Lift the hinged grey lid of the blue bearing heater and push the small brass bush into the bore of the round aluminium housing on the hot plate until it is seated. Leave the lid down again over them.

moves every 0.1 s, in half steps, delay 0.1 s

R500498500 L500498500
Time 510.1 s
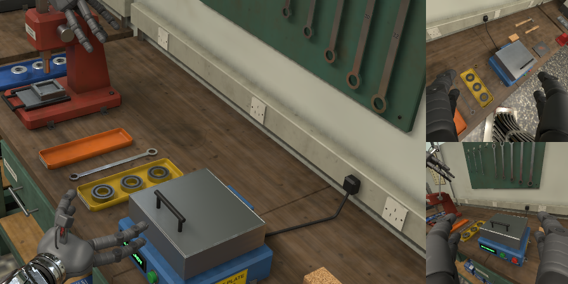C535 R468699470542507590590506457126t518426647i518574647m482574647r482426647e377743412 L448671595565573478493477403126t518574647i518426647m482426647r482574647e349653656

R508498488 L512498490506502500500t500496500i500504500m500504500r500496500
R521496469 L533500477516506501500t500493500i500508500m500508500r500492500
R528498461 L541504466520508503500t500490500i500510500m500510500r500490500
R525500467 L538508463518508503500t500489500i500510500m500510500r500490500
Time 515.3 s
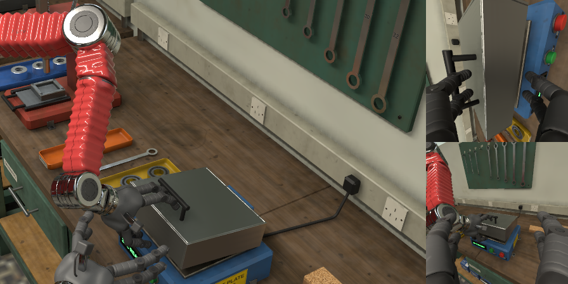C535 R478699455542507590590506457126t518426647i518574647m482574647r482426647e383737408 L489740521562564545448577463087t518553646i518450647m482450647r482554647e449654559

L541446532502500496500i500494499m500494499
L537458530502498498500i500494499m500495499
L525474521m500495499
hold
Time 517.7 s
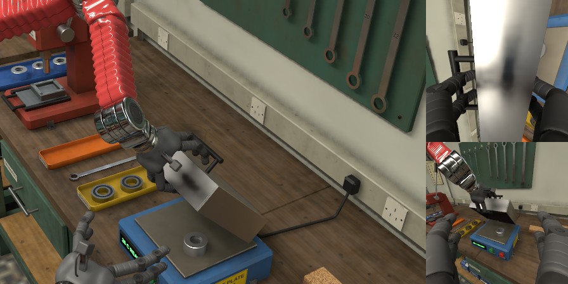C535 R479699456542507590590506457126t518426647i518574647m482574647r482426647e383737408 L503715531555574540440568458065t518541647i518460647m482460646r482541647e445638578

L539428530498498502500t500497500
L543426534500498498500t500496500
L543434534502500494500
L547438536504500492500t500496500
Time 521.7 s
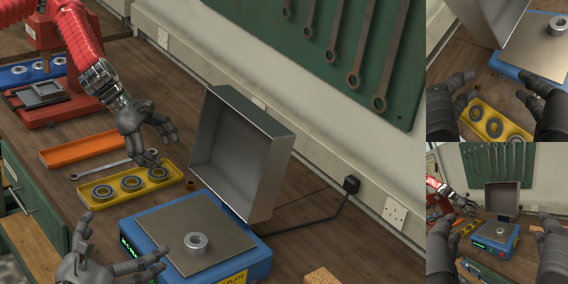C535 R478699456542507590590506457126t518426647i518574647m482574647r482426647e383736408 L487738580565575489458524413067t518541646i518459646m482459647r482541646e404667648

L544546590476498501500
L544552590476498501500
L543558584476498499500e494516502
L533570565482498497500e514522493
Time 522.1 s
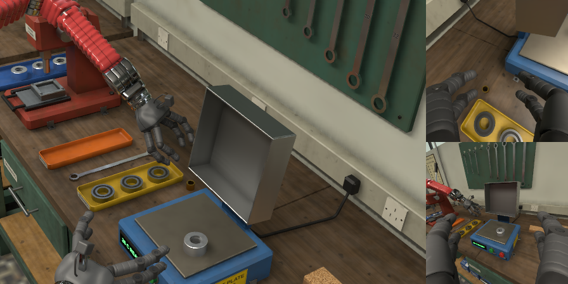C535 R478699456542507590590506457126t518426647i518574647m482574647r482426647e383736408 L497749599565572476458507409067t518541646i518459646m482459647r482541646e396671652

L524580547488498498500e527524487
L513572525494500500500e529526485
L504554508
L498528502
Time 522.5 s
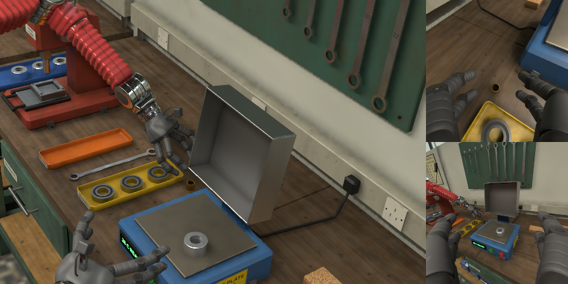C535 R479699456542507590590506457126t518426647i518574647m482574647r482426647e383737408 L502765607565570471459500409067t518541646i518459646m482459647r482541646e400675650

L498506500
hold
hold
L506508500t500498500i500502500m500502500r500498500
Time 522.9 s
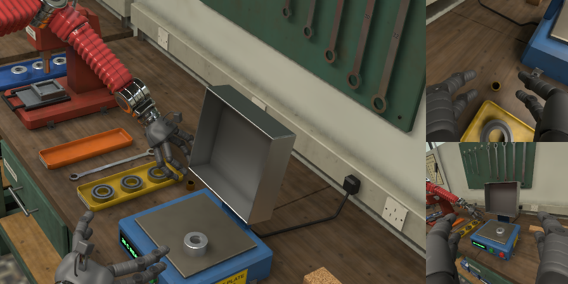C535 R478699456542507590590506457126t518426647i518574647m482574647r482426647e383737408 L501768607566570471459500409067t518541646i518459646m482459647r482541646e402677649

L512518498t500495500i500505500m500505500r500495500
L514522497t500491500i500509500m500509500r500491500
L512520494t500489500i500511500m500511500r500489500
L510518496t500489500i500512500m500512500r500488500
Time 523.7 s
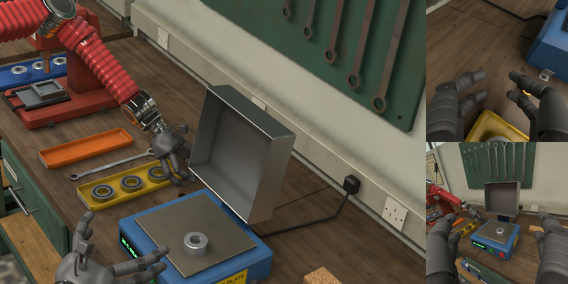C535 R479699456542507590590506457126t518426647i518574647m482574647r482426647e383737408 L506776606565570471459500409026t518523645i518480644m482480644r482520644e408682646

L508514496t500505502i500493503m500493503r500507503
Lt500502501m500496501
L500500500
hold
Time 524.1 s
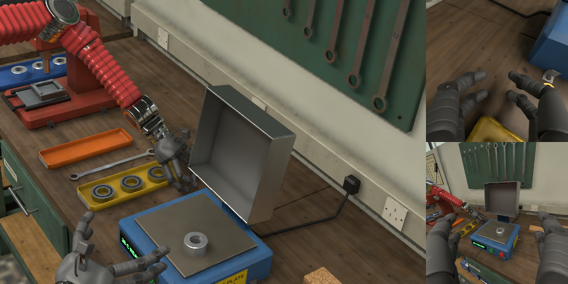C535 R479699456542507590590506457126t518426647i518574647m482574647r482426647e383737408 L508779605565570471459500409034t518525646i518476646m482476646r482525646e410684644

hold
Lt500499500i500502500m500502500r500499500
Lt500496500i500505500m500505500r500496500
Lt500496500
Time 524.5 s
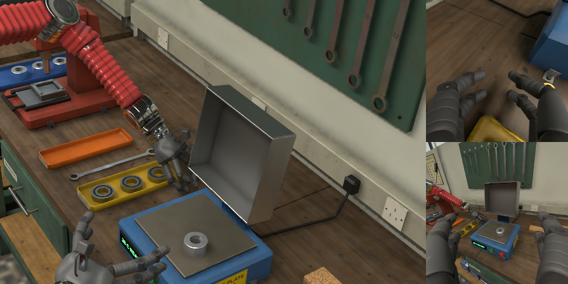C535 R479699456542507590590506457126t518426647i518574647m482574647r482426647e383737408 L507779605565570471459500409033t518525646i518476647m482475646r482525646e410684644

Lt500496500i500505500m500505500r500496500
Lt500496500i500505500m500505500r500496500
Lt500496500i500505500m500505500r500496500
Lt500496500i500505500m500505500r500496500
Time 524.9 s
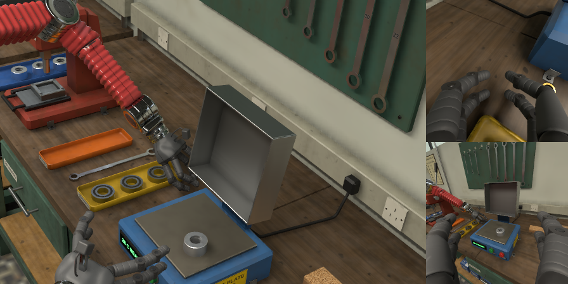C535 R479699456542507590590506457126t518426647i518574647m482574647r482426647e383737408 L507779605566570471459500409022t518519646i518482647m482481646r482520646e410684644

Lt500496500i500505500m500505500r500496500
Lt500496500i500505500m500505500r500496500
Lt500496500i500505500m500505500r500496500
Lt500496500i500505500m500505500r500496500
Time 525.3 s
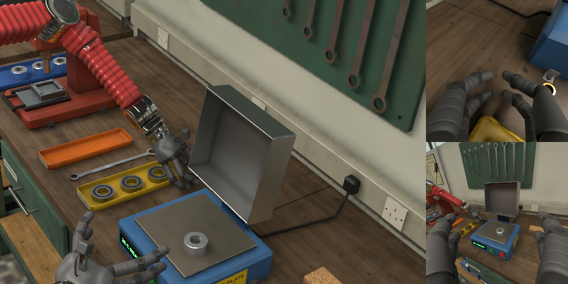C535 R479699456542507590590506457126t518426647i518574647m482574647r482426647e383737408 L507779605566570471459500409011t518514646i518487647m482487647r482516646e410684644

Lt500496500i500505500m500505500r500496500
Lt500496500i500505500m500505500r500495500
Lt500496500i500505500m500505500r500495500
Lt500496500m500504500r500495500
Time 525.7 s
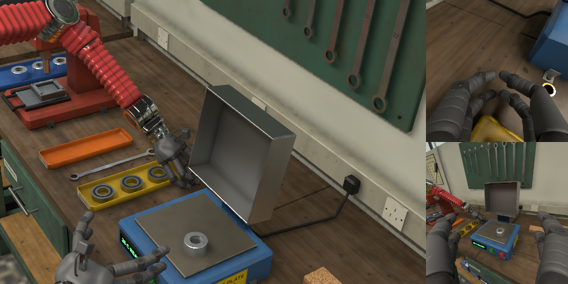C535 R479699456542507590590506457126t518426647i518574647m482574647r482426647e383737408 L507779605566570471459500409001t518510646i518493647m482493647r482511646e410684644

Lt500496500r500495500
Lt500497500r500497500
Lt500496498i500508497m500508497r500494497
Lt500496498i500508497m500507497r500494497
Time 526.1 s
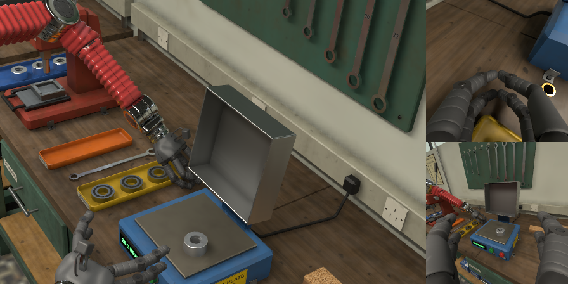C535 R479699456542507590590506457126t518426647i518574647m482574647r482426647e383737408 L507779605566570471459500409000t518507647i518494648m482494647r482508647e410684644

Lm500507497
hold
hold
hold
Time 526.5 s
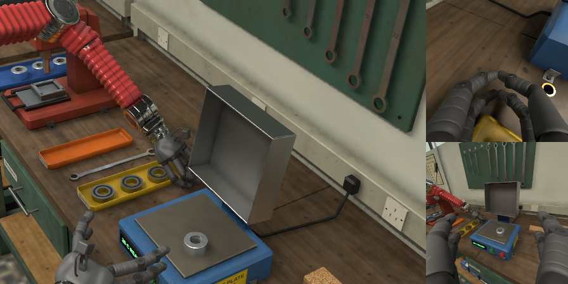C535 R479699456542507590590506457126t518426647i518574647m482574647r482426647e383737408 L507779605566570471459500409000t518507647i518495647m482495647r482508647e410684644

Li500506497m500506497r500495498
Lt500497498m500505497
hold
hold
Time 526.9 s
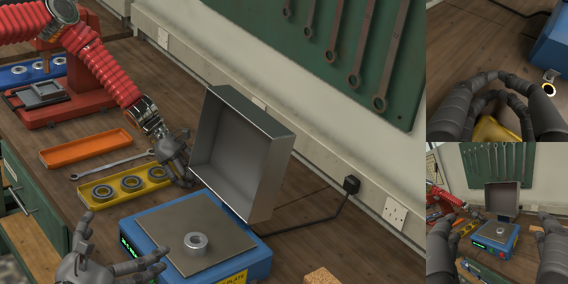C535 R479699456542507590590506457126t518426647i518574647m482574647r482426647e383737408 L507779605566570471459500409000t518507646i518495647m482495647r482508647e410684644

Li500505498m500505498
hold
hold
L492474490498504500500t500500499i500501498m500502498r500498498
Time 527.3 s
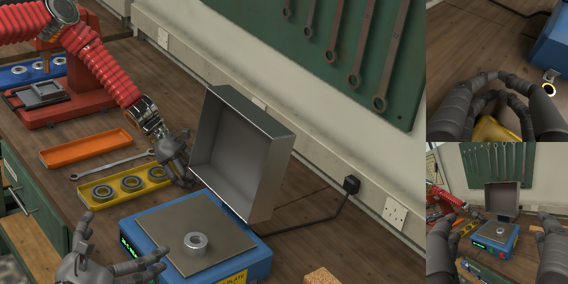C535 R479699456542507590590506457126t518426647i518574647m482574647r482426647e383737408 L507779605566570471459500409000t518508646i518495647m482495647r482508647e410684644

L485450477498508500500t500511500i500489500m500489500r500510500
L475444465500510500500t500522501i500475501m500476501r500523501
L466456455500512500500t500524501i500472501m500472501r500526501
L462472448500514500500i500479500m500479500r500519500
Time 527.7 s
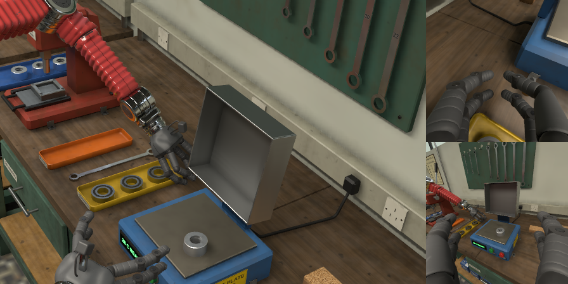C535 R479699455542507590590506457126t518426647i518574647m482574647r482426647e383737408 L504770600564570467454500411025t518522647i518481647m482482647r482520647e408679646

L464484447500516500500
L468494451500514500500m500496499
L474498461500510500500i500499500m500499500r500501500
L483500477t500499500m500501500r500499500
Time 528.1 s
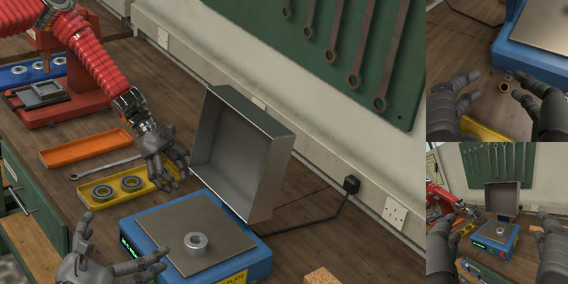C535 R479699455542507590590506457126t518426647i518574647m482574647r482426647e383737408 L497768589560570461445500416051t518534647i518466647m482466646r482534647e405678648

Li500501500m500501500r500499500
hold
L498498500
hold
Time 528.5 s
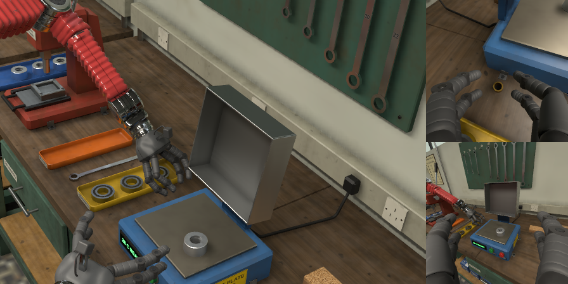C535 R479699456542507590590506457126t518426647i518574647m482574647r482426647e383737408 L496768587560570460444500417050t518533647i518467647m482467646r482533647e404679648

hold
L504506496t500498500i500502500m500502500r500498500
L506518492t500494500i500505500m500505500r500495500
L508522490i500505500
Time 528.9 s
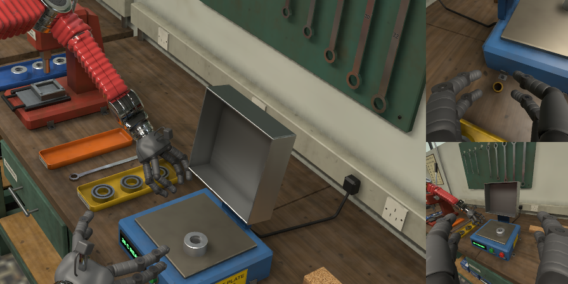C535 R478699456542507590590506457126t518426647i518574647m482574647r482426647e383737408 L496769586560570460444500417048t518532647i518468647m482468647r482532647e405680648

L508520490t500495500i500506500m500505500r500495500
L508518492i500502500m500502500r500498500
L506518492t500494498i500508498m500507498r500492498
L506516494t500499500i500502500m500501500r500499500
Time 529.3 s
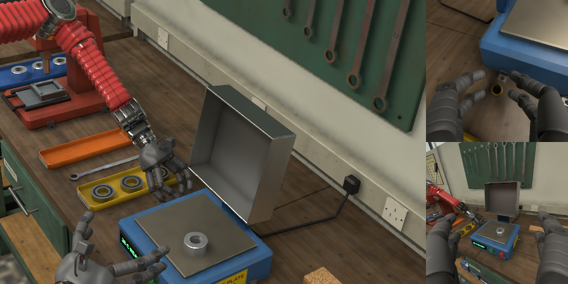C535 R478699456542507590590506457126t518426647i518574647m482574647r482426647e383737408 L498774584560570460444500417037t518526647i518473647m482472646r482528647e408683645

L508514494i500501500m500501500r500499500
L508514494m500499501
L506514494t500501500
L504508498
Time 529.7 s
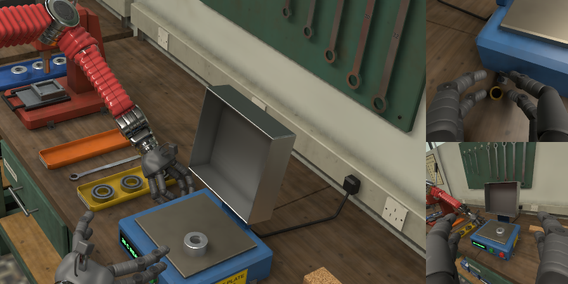C535 R479699456542507590590506457126t518426647i518574647m482574647r482426647e383737408 L500778583560570460444500417034t518525647i518475647m482474646r482525646e410686643

hold
hold
Lt500499500i500502500m500502500r500499500
Lt500496500i500505500m500505500r500496500
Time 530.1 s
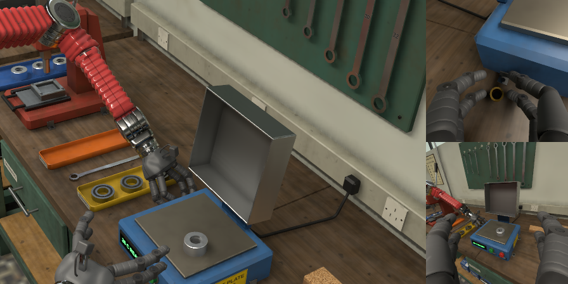C535 R479699456542507590590506457126t518426647i518574647m482574647r482426647e383737408 L500779583560570460444500417034t518525646i518475647m482474646r482525646e411687643

hold
Lt500496500i500505500m500505500r500496500
Lt500496500i500505500m500505500r500496500
Lt500496500i500505500m500505500r500496500
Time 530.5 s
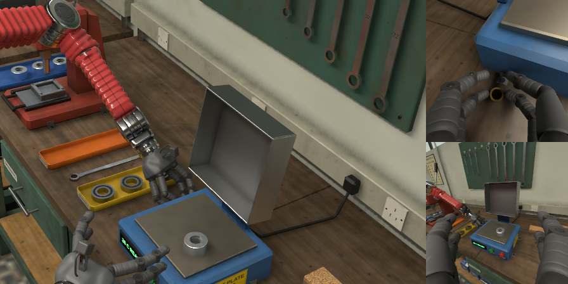C535 R479699456542507590590506457126t518426647i518574647m482574647r482426647e383737408 L500779583560570460444500417024t518520646i518480647m482479646r482521646e411687643

Lt500496500i500505500m500505500r500496500
Lt500496500i500505500m500502500r500496500
Lt500496500i500505500m500500499r500501500
Lt500496500i500505500m500500499r500501500
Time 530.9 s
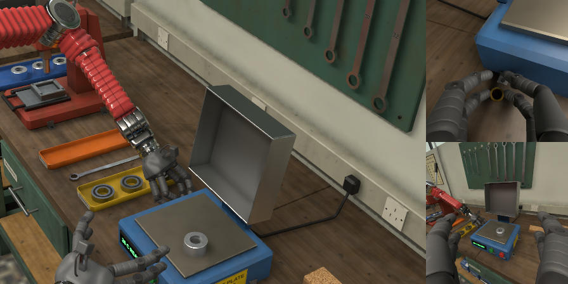C535 R479699456542507590590506457126t518426647i518574647m482574647r482426647e383737408 L500779583560570460444500417013t518515646i518486647m482482647r482519647e411687643

Lt500496500i500505500
Lt500496500i500505500
Lt500496500i500505500m500499500
Lt500496500i500505500
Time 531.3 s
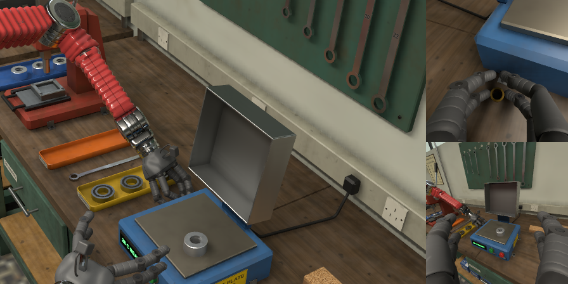C535 R479699456542507590590506457126t518426647i518574647m482574647r482426647e383737408 L500779583560570460444500417003t518510646i518491647m482482646r482520647e411687643

Lt500496500
Lt500496500
Lt500498499i500505498m500504499r500495499
Lt500497498i500507497m500506499r500493498
Lt500497500i500502499m500502500r500497500
Lt500496499i500505498m500502499r500496499
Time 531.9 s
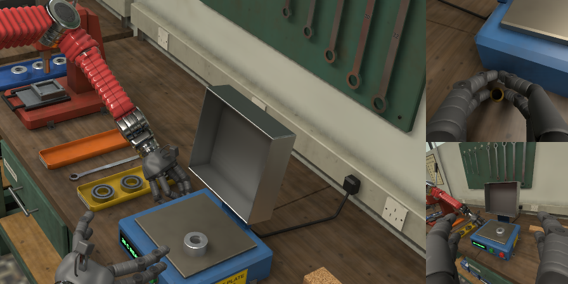C535 R479699456542507590590506457126t518426647i518574647m482574647r482426647e383737408 L500779583560570460444500417000t518507646i518495647m482482646r482519647e411687643

Li500506497m500504498r500495498
Lt500496498m500504499r500495498
Lm500504499
hold
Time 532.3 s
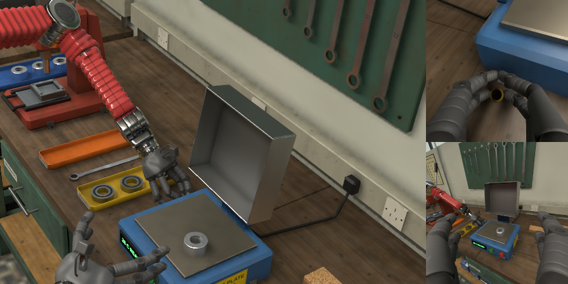C535 R479699456542507590590506457126t518426647i518574647m482574647r482426647e383737408 L500779583560570460444500417000t518506647i518494647m482482646r482518646e411687643

hold
L488472508
L476448511t500497498
L466432499500498500500e467464527
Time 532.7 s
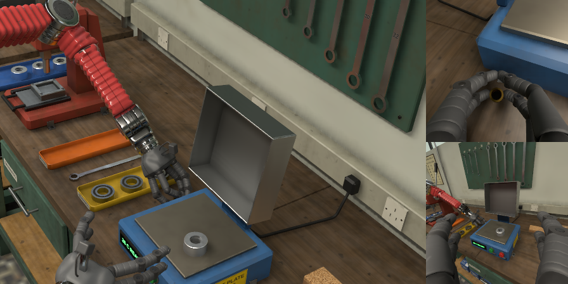C535 R479699456542507590590506457126t518426647i518574647m482574647r482426647e383737408 L499775584560570460444500417000t518506647i518494647m482482646r482518646e410686644

L465432477500494500500i500506498e467478523
L466434445500488500500t500497499i500505498e477496513
L467440421500482500500e500510498
L472438409500480500500e521512487
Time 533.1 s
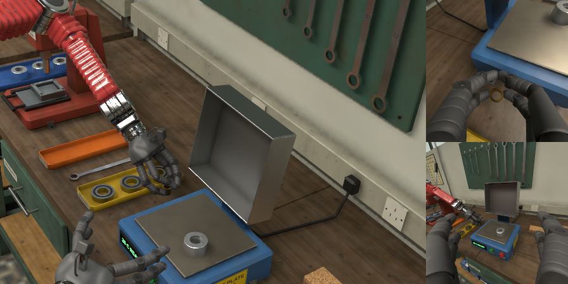C535 R479699456542507590590506457126t518426647i518574647m482574647r482426647e383737408 L492762577562570464450500414000t518507647i518494647m482482646r482518646e403681648

L474440405498478500500e539512476
L486448403498478500500e558520460
L498454396500478498500t500498499e576526443
L512466394500478500500t500498498
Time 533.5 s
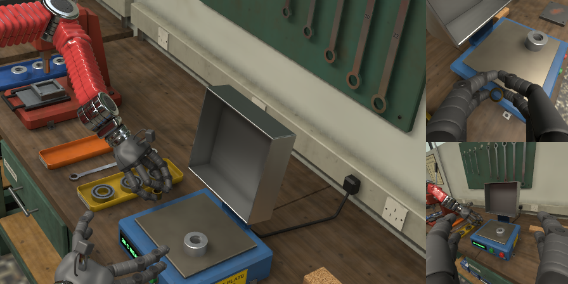C535 R478699456542507590590506457126t518426647i518574647m482574647r482426647e383737408 L488750556567569474464500407000t518507647i518494647m482482646r482518646e411684643

L526472395500478500500
L538482399502480500500
L544488402500480500500i500504498
L550490402500480500500
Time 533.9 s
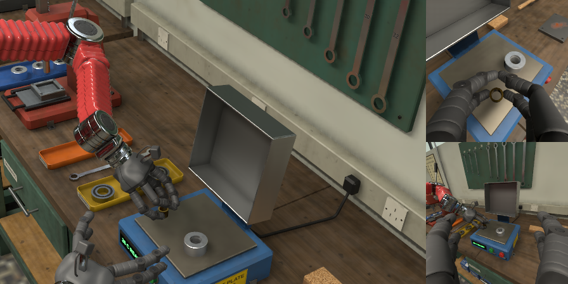C535 R479699456542507590590506457126t518426647i518574647m482574647r482426647e383737408 L495746534570570485479500402000t518508646i518495647m482482646r482518646e429691624

L552494412500482500500e559508388
L552496444500486498500e537502421
L551500478500490498500
L544504506
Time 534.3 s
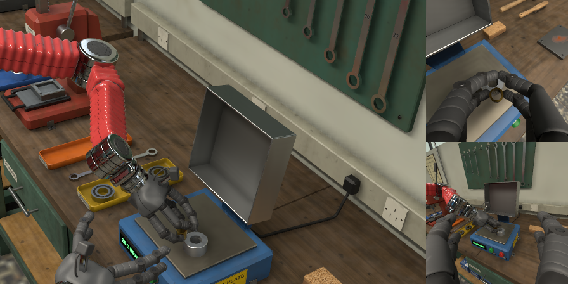C535 R479699455542507590590506457126t518426647i518574647m482574647r482426647e383737408 L506746519572570494492500400000t518508646i518495646m482482646r482518646e442694602

L537504518
L519502515
hold
L498496502
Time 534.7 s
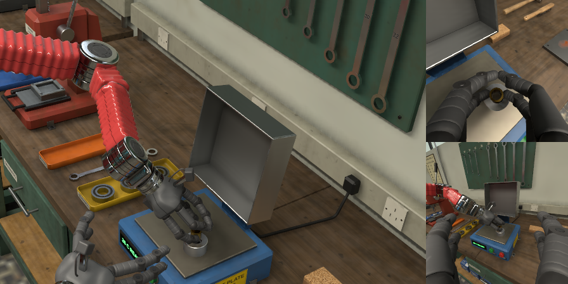C535 R479699456542507590590506457126t518426647i518574647m482574647r482426647e383737408 L513747522572569495493500400000t518508646i518495646m482482646r482518646e442694601

hold
hold
hold
Lt500498499
hold
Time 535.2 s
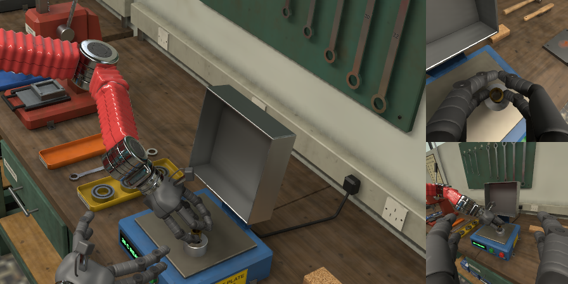C535 R479699456542507590590506457126t518426647i518574647m482574647r482426647e383737408 L513747522572569495493500400000t518508646i518495646m482482646r482518646e442694601

L498498498
L500498496
L500502496i500503498
L500506498
L498508500
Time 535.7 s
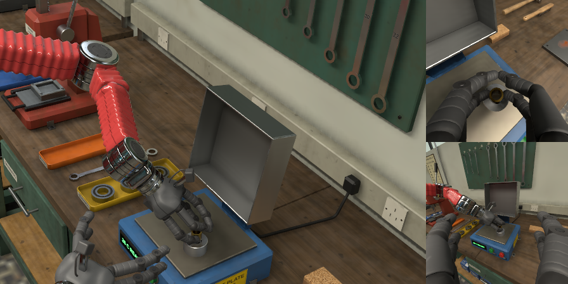C535 R479699456542507590590506457126t518426647i518574647m482574647r482426647e383737408 L513747521572569495493500400000t518508646i518495646m482482646r482518646e442694600

L498506502
L498504502
hold
hold
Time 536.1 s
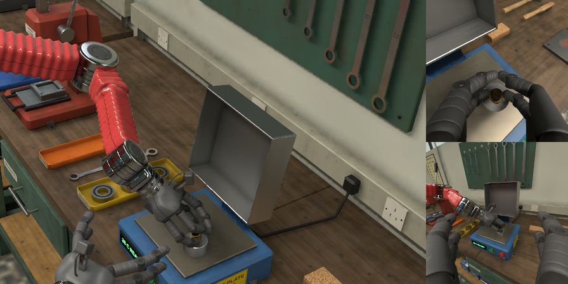C535 R478699456542507590590506457126t518426647i518574647m482574647r482426647e383737408 L513749521572569495493500400000t518508646i518495646m482482646r482518646e442695600

hold
hold
hold
hold
hold
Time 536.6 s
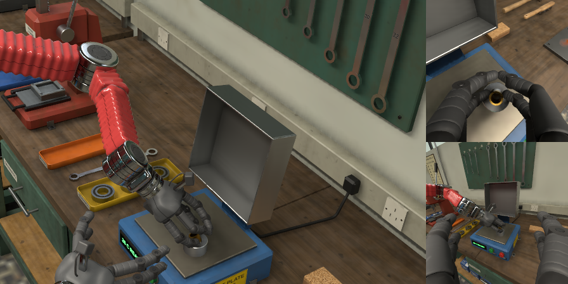C535 R479699456542507590590506457126t518426647i518574647m482574647r482426647e383737408 L513749521572569495493500400000t518508646i518495646m482482646r482517646e442695600

hold
hold
hold
hold
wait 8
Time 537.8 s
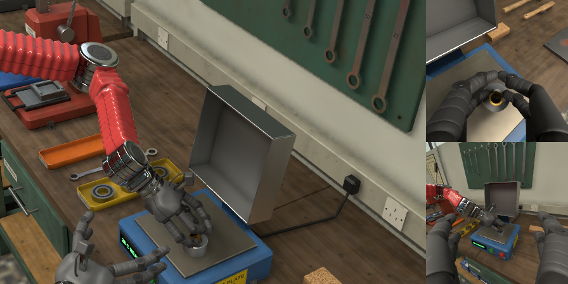C535 R479699456542507590590506457126t518426647i518574647m482574647r482426647e383737408 L513749521572569495493500400000t518508646i518495646m482482646r482517646e442695600

hold
Li500504499
hold
hold
Lt500497499i500504498
hold
hold
hold
hold
Lt500498499
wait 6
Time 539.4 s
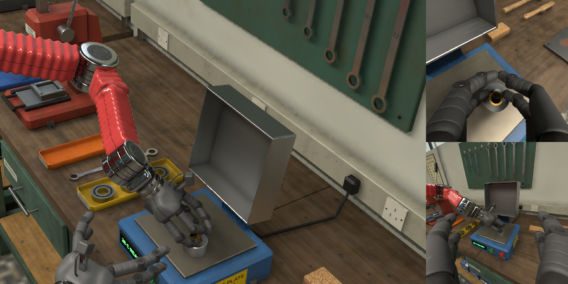C535 R479699456542507590590506457126t518426647i518574647m482574647r482426647e383737408 L513749521572569495493500400000t518508646i518495646m482482646r482517646e442695600

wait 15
Li500503498
hold
Li500503499
hold
hold
hold
hold
hold
hold
hold
hold
hold
Li500504498
hold
hold
hold
hold
hold
hold
hold
hold
L500494500502500506500
L502492498504500512500
